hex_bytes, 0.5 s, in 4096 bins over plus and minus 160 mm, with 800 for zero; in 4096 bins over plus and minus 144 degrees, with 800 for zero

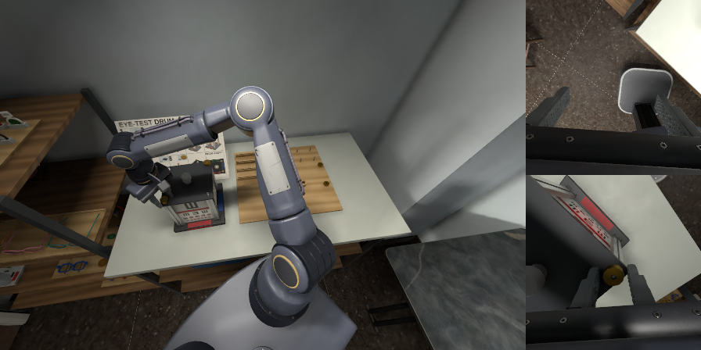R -322 558 335, 0 100 0, -49 0 -87, 35. L -547 427 36, 0 100 0, 74 0 67, 110. Base. Head -42 52. Camera 1601, 0 79 62, 100 0 0

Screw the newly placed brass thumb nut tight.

8037FA7F9802800741DE9800800800800800800000800800800800800
